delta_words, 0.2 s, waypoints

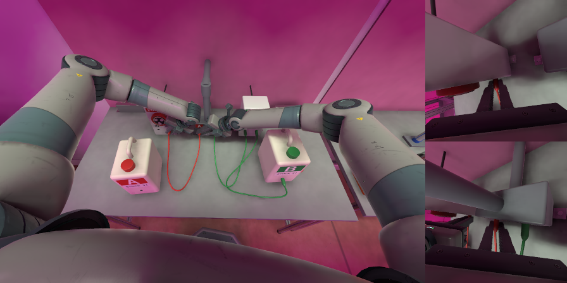R -64 674 531, -67 69 28, 71 70 -2, 14. L -225 674 536, -55 79 28, 82 58 -2, 14. Base. Camera 730, 0 82 58, 100 0 0

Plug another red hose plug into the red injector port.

R right 1 down 2 away 1 tipaway 1 close 14 L right 1 away 1 tipaway 1 cw 1 tipright 1 close 14 B502500500
